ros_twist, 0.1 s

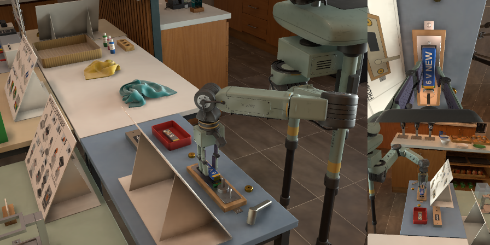R 572 123 861, 0 0 -100, -99 -16 0, 28. Base. Camera 951 1171 1621, -24 -85 -47, -95 29 -4

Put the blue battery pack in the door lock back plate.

twist: {linear: {x: 0.000, y: 0.001, z: -0.034}, angular: {x: 0.00, y: 0.00, z: 0.00}}
gripper: {position: 0.020}
cmd_vel: {linear: {x: 0.000, y: 0.000}, angular: {z: 0.00}}
